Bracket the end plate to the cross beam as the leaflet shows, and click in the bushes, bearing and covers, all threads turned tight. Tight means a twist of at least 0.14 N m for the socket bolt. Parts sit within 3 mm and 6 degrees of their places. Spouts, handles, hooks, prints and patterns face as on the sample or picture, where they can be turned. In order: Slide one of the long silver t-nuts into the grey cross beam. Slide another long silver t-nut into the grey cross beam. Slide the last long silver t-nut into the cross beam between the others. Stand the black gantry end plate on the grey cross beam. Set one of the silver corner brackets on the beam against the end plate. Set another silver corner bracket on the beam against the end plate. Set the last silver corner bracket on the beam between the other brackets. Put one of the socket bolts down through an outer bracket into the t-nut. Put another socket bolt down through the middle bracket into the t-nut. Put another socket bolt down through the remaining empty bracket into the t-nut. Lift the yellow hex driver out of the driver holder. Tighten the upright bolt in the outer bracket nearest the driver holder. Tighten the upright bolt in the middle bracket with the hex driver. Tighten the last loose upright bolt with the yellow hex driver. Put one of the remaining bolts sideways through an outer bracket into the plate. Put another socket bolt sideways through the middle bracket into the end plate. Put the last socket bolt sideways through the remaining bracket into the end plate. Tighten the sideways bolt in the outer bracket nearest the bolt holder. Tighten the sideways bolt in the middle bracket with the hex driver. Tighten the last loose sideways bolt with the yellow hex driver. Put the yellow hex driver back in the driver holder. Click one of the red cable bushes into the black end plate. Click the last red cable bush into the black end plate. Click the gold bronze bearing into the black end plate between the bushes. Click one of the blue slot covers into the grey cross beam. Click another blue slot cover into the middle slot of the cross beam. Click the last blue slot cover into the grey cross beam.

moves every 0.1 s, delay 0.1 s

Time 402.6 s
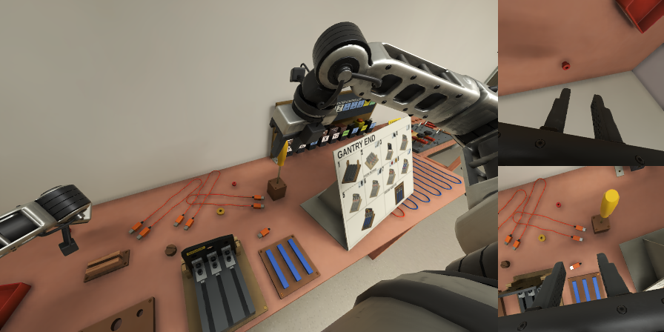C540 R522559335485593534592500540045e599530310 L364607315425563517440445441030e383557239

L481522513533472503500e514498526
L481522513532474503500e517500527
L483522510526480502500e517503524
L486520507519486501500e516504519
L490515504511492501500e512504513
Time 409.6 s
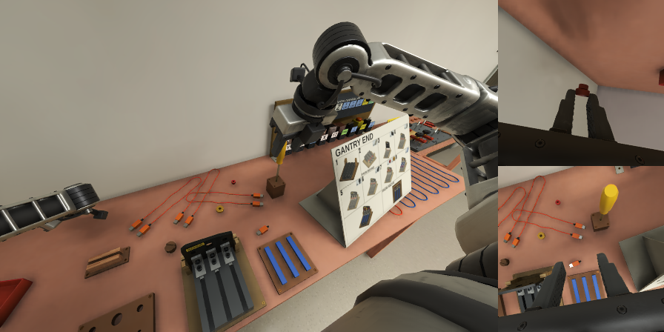C540 R522560335485593534592500540045e598530311 L347611324414550510489500401017e390548256

B453500500
B461500500
L499501501 B476500500
hold
hold
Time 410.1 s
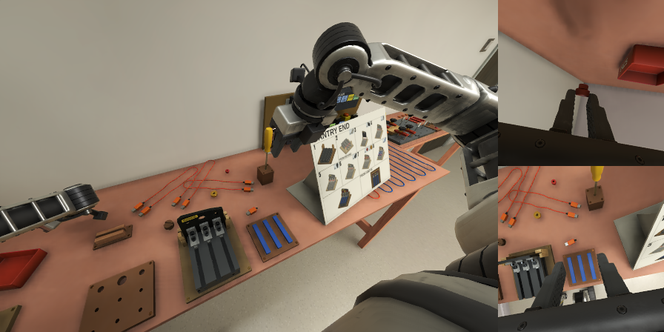C540 R522559335485593535592500540045e598530311 L347610324414550510489500401017e390548256

hold
hold
hold
hold
hold
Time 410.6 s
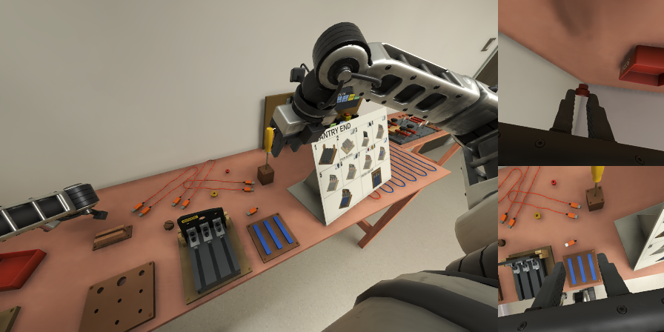C540 R522559335485593534592500540045e599530310 L347610324414550510489500401017e390548256

L505499499496503500500
L512498497492507500500
L523496494485513499500
L532495492477519498500
L541493490471524499500
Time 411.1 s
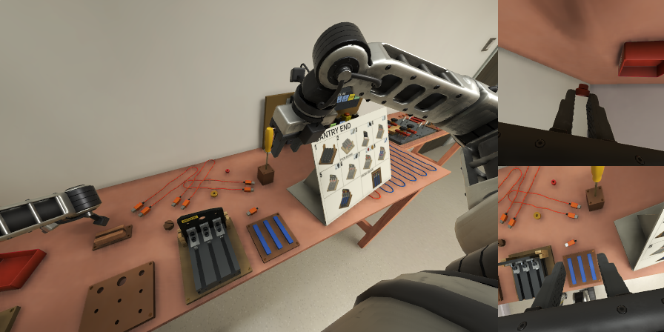C540 R522560335485593534592500540045e599530310 L354609322416553514474484405017e388546254

L547493488468528499500
L549493487467530499500
L549492487467531500500e499477501
L549492488468532501500
L549493488469533502500
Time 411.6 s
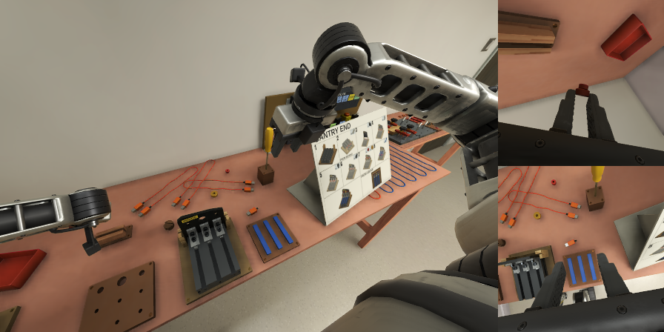C540 R522560335485593534592500540045e599531310 L379605315426563523435440454017e385535251

L547495489471534503500
L544496491472535504500
L540498493473535504500
L538499494474536505500e510482510
L536500494475537505500e511481510
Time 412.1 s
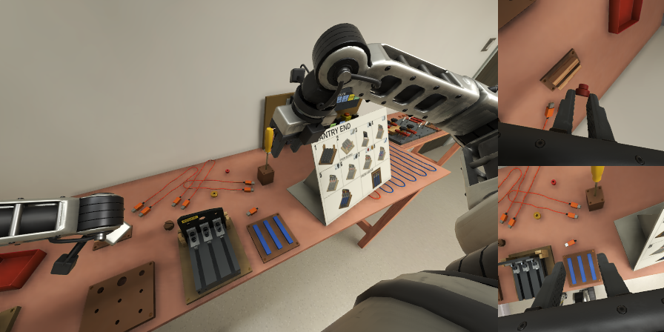C540 R522560335485593534592500540045e599530310 L403603310438573531436431534017e388526254

L535501494476538506500e510486509
L535501495478538507500e507496507
L536500495479539508500e508496508
L537500495481540508500
L539500495482540508500
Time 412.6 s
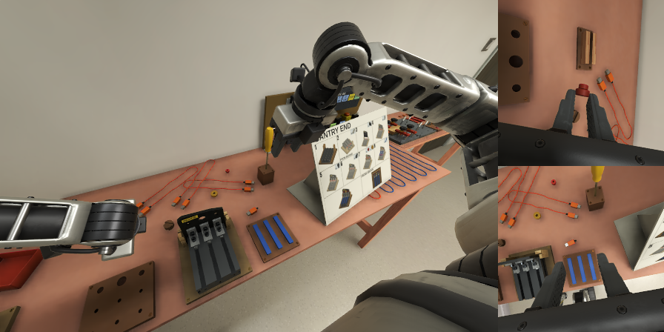C540 R522559335485593534592500540045e599530310 L422603307453580538491453588017e393520259

L542502496484540510500
L545502497485541511500
L548503498487542511500e531488521
L550503498488541510500
L545505500489538510500
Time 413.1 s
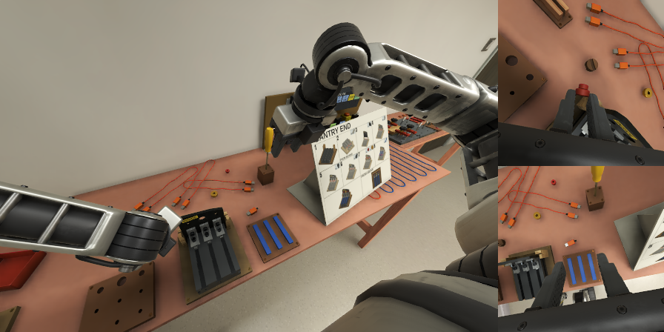C540 R522560335485593534592500540045e599530310 L446604305469584545564483575017e405514268

L538507502491533509500
L526508506493523506500
L514508508496514503500
L504507508498507501500
L499505506
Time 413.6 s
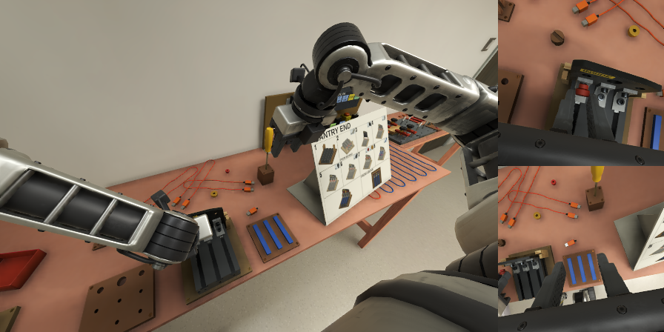C540 R522560335485593534592500540045e599530310 L461608307480587546591500541017e418512275

L499503503
hold
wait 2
L499500500
L498499501
L497499503
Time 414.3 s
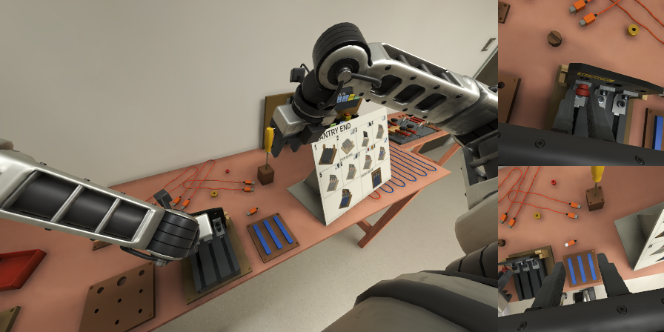C540 R522560335485593534592500540045e599530310 L460609308480587546592500540017e418513275

L497499504500500501500
L497500505
L498500505
L498500505
L497500505
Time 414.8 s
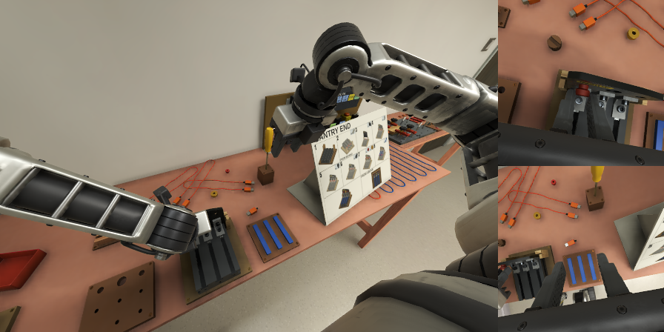C540 R522560335485593534592500540045e599530310 L459609310479587546592501540017e417513275

L498500503
L499500502
hold
L499500502501500500500
hold
hold
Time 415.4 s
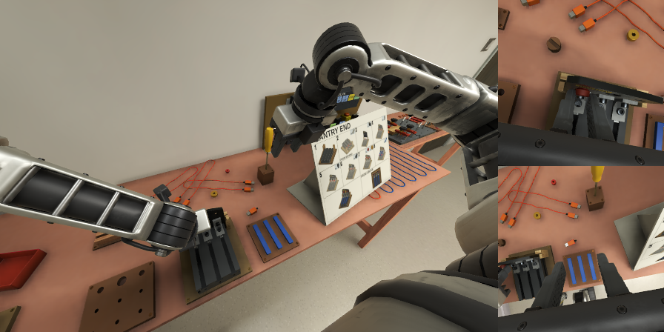C540 R522560335485593534592500540045e599530310 L459609311480587546592500540017e417513275

L498500503
L497500505
L496500508
L495500511
L493500513
L492500515
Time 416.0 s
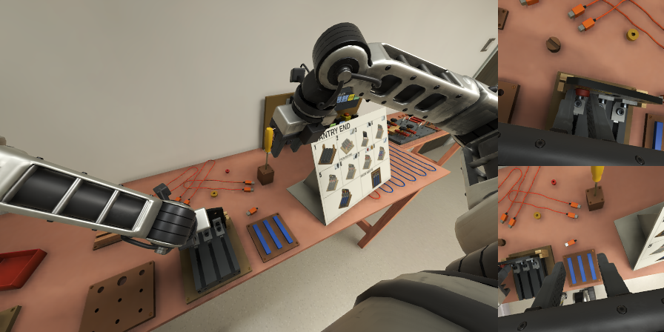C540 R522559335485593535592500540045e598530310 L458609312481587545592500539017e416513275

L491500517
L491500518
hold
hold
L492501516
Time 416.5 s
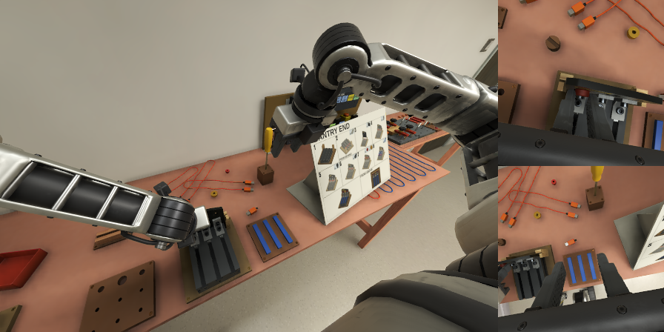C540 R522559335485593535592500540045e598531311 L458609312481588543592500539017e416513275

L493501513
L495501508
L498500503
L499500500
L500500498
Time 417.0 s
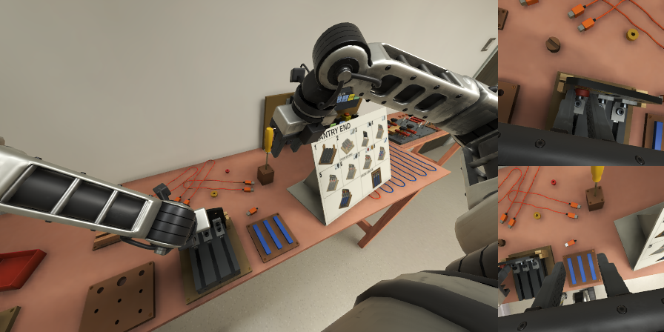C540 R522560335485593534592500540045e599530310 L459608311480587545592500539017e416513275

hold
hold
L500500497
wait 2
R498503502500505502486 L500500498
R495506506501511504500 Le502497500
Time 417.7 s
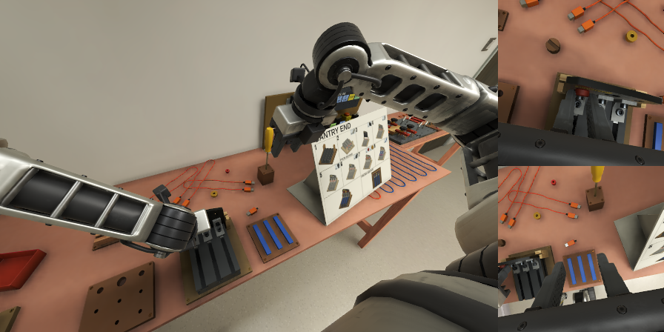C540 R522560335485593534592500539045e599530310 L459608311480586547592500540017e417513275

R490512512501520507500 L500500499
R485518518502528510500 L500500499500499500510
R482523522502536514500 L499500499500500500508
R480526525503541517500
R479527526504542519500 L501499499500500500500
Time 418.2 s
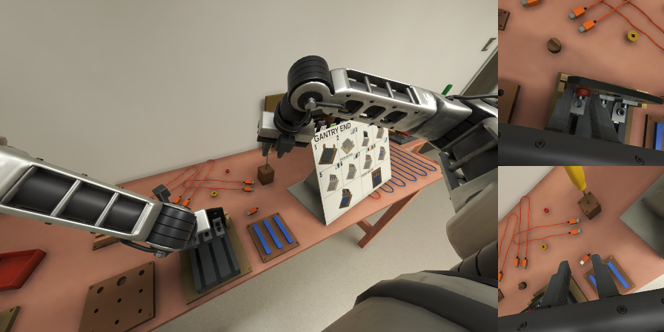C540 R515568344487589544598518491031e593534314 L458608311480586546592500540025e417512275

R479527526504542520500 L502496498
R479527526504541522500 L502490494
R479526527505541523500 L499484490
R479526527506540525500 L492477486499500499500
R479526526507539526500 L484472483497500499500
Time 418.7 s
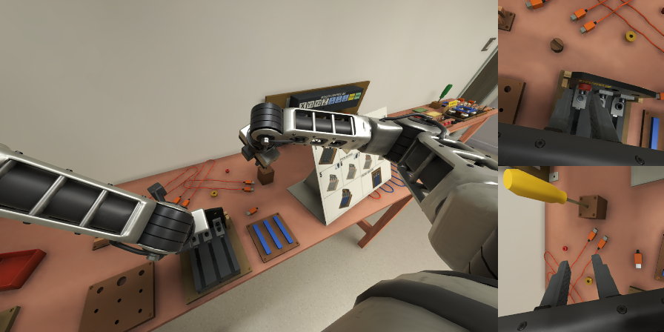C540 R503583358494581558552552433031e580545321 L458603308480586546592500540025e416509273

R479526526507538527500 L472469481496500499500
R479526526507537528500 L462467480496500499500
R479526526508536529500 L457467480496500498500
R479526526509535530500e471521498 L456467480497500498500e454493438
R479526526509534531500e471509501 L455466481497500499500e452509434
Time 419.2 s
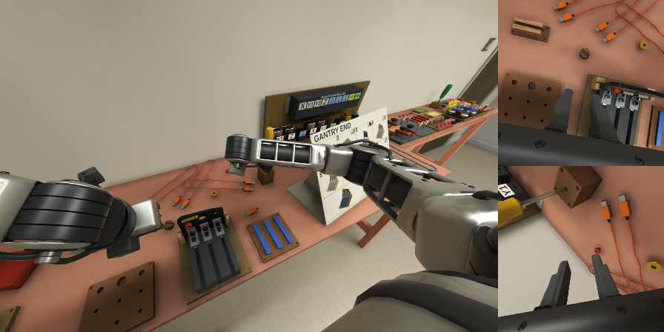C540 R492597372499571571470567433031e566560322 L440586298483590541592500540025e399496253

R479526526509533532500e469501503 L454466481497500499500e459518431
R479526526510532534500e466493506 L454466482497500499500e469521434
R479525527511530535500e462488505 L455465484497500500500e480519440
R480524527511528534500e458490502 L459468486497499500500
R482525526510526533500e456498496 L465472489
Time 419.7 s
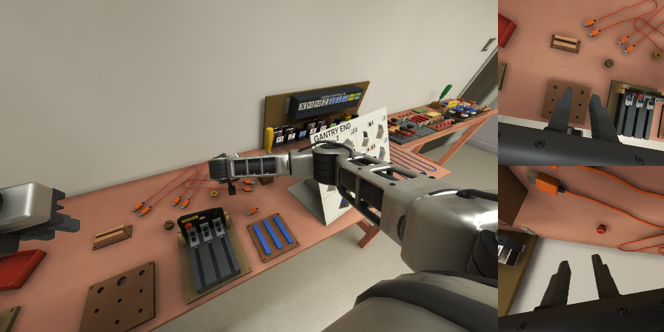C540 R481612386505558582409537480031e548560323 L417567289485592536592500539025e379504217

R485524523508521527500e458504491 L474480492
R490522519506516520500e463507488 L484488495499500500500
R495517512504509512500e474506490 L492495498
R499511507502504505500e486505493
R500505504e494501497
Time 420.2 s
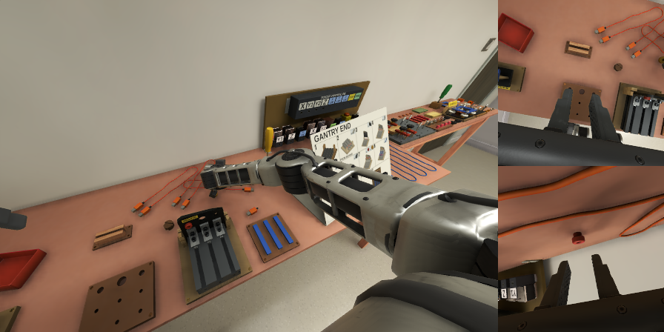C540 R475623395510550586401501511031e528562319 L407560285485593535592500539025e377509205

R500501501500500501500
hold
hold
R500500501
hold
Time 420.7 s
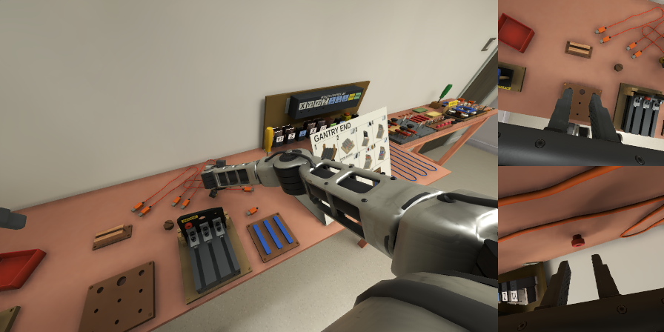C540 R475623396509550586401500511031e526562319 L407560285485593535592500540025e377509205

R500501500
R500503501
R500506503
R499510505e487502493
R500512506e484503492
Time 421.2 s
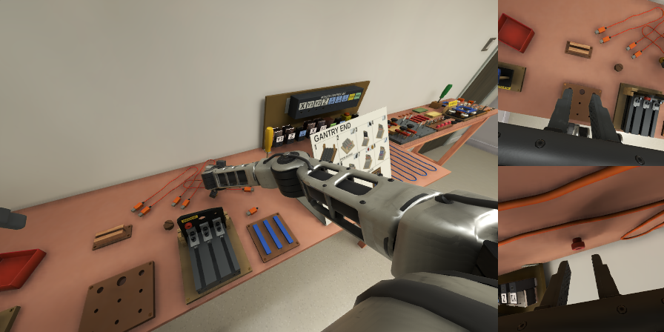C540 R475625397509550586401500511031e525563318 L407560285485593535592500540025e377509205

R500511506 L500500500
R501509505
R501505503
R500502501
hold
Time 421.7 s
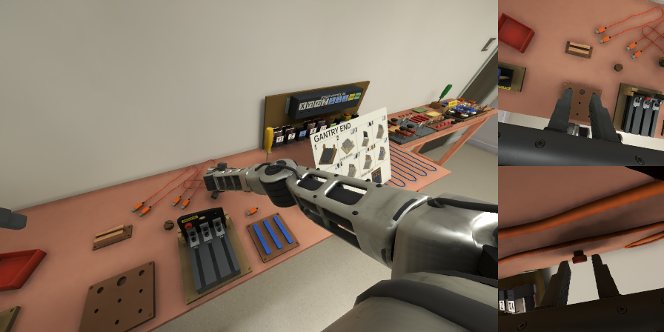C540 R475630400510550586401500511031e519565314 L407560285485593535592500540025e377509205

hold
R500500500500500500470
hold
hold
hold
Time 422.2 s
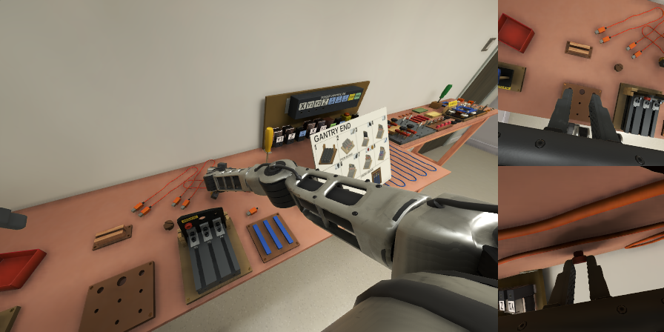C540 R475630400510550586401500511017e519566314 L407560285485593535592500540025e377509205

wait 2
R499498500e498495502
R499494499500500499500e500490505
R500487497499498497500e509483513
R502482494498495493500
R503477486496489486500
